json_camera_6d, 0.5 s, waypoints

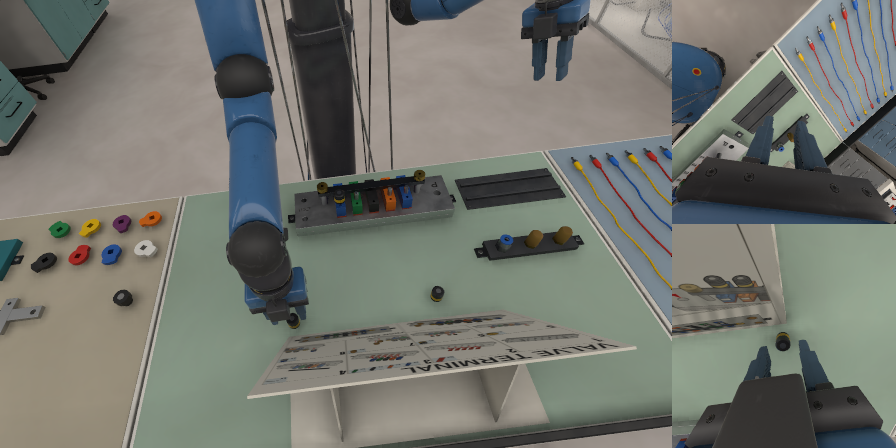R -90 166 636, 7 59 80, -99 17 -4, 42. L 428 -303 679, 31 74 60, 64 31 -71, 31. Base. Camera 659, -7 -59 -80
{"right": {"position": [-0.090, 0.166, 0.636], "rotation": [0.156, 0.787, -0.597, -0.985, 0.168, -0.035], "gripper": 0.042}, "left": {"position": [0.428, -0.303, 0.679], "rotation": [0.707, -0.597, 0.379, 0.638, 0.306, -0.707], "gripper": 0.031}, "base": [0.000, 0.000, 0.000]}

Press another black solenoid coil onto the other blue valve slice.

{"right": {"position": [-0.088, 0.168, 0.640], "rotation": [0.155, 0.784, -0.601, -0.985, 0.166, -0.036], "gripper": 0.042}, "left": {"position": [0.428, -0.303, 0.679], "rotation": [0.707, -0.597, 0.379, 0.638, 0.306, -0.707], "gripper": 0.031}, "base": [0.000, 0.000, 0.000]}
